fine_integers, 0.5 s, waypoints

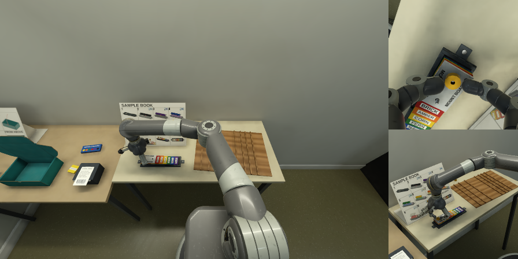R 503 477 53, -2 -1 -100, 88 47 -2, 24, tips 0 -25 158, 30 122 159, 0 23 160, -30 125 157. Base. Camera 17 157 897, 65 0 -76, 1 -100 0
50318,47681,5278,-16128,-26805,260,2426,0,-2475,15798,3034,12237,15912,0,2281,16007,-3035,12452,15721,0,0,0

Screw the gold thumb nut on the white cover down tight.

50325,47689,5291,-16214,-26760,256,1190,0,-1975,15798,3034,12483,15676,0,1609,15967,-3034,12426,15720,8,-1,-1
